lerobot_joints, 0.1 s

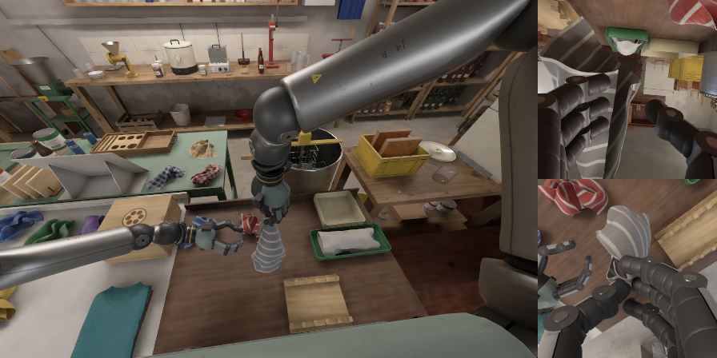R joints 132 15 -117 123 -56 26 -39, 403 -40 350, 0 0 -100, -57 -82 0, 0, tips 0 -6 143, 23 2 144, 0 11 148, -23 1 144. L joints 62 56 -107 101 -6 34 -44, 442 69 158, 0 -95 -32, 100 0 -1, 31, tips 0 25 145, 23 -24 147, 0 -24 147, -23 -24 147. Torso joints 851. Base. Camera 135 -7 778, 68 -8 -73, -11 -99 0
{"right_j1.pos": 131.6, "right_j2.pos": 15.1, "right_j3.pos": -117.3, "right_j4.pos": 122.6, "right_j5.pos": -56.0, "right_j6.pos": 26.0, "right_j7.pos": -39.4, "right_grip.pos": 0, "right_thumb_x.pos": 0.0, "right_thumb_y.pos": -6.1, "right_thumb_z.pos": 143.1, "right_index_x.pos": 23.0, "right_index_y.pos": 2.2, "right_index_z.pos": 144.5, "right_middle_x.pos": 0.0, "right_middle_y.pos": 11.0, "right_middle_z.pos": 147.8, "right_ring_x.pos": -23.0, "right_ring_y.pos": 1.5, "right_ring_z.pos": 144.5, "left_j1.pos": 62.4, "left_j2.pos": 56.2, "left_j3.pos": -107.3, "left_j4.pos": 100.8, "left_j5.pos": -5.6, "left_j6.pos": 33.9, "left_j7.pos": -44.4, "left_grip.pos": 25, "left_thumb_x.pos": 0.0, "left_thumb_y.pos": 25.4, "left_thumb_z.pos": 145.3, "left_index_x.pos": 23.0, "left_index_y.pos": -23.9, "left_index_z.pos": 146.9, "left_middle_x.pos": 0.0, "left_middle_y.pos": -23.8, "left_middle_z.pos": 146.6, "left_ring_x.pos": -23.0, "left_ring_y.pos": -24.0, "left_ring_z.pos": 146.8, "t1.pos": 850.7, "forward.pos": 0.0, "left.pos": 0.0, "turn_left.pos": 0.0}

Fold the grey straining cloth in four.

{"right_j1.pos": 131.6, "right_j2.pos": 15.1, "right_j3.pos": -117.3, "right_j4.pos": 122.6, "right_j5.pos": -56.0, "right_j6.pos": 26.0, "right_j7.pos": -39.4, "right_grip.pos": 0, "right_thumb_x.pos": 0.0, "right_thumb_y.pos": 0.3, "right_thumb_z.pos": 140.2, "right_index_x.pos": 23.0, "right_index_y.pos": 2.8, "right_index_z.pos": 144.5, "right_middle_x.pos": 0.0, "right_middle_y.pos": 1.6, "right_middle_z.pos": 144.4, "right_ring_x.pos": -23.0, "right_ring_y.pos": 1.8, "right_ring_z.pos": 144.5, "left_j1.pos": 62.2, "left_j2.pos": 54.2, "left_j3.pos": -108.0, "left_j4.pos": 99.8, "left_j5.pos": -2.6, "left_j6.pos": 34.5, "left_j7.pos": -42.7, "left_grip.pos": 25, "left_thumb_x.pos": 0.0, "left_thumb_y.pos": 25.2, "left_thumb_z.pos": 145.5, "left_index_x.pos": 23.0, "left_index_y.pos": -23.6, "left_index_z.pos": 146.4, "left_middle_x.pos": 0.0, "left_middle_y.pos": -24.1, "left_middle_z.pos": 146.6, "left_ring_x.pos": -23.0, "left_ring_y.pos": -23.6, "left_ring_z.pos": 146.3, "t1.pos": 850.7, "forward.pos": 0.2, "left.pos": -0.1, "turn_left.pos": 0.0}
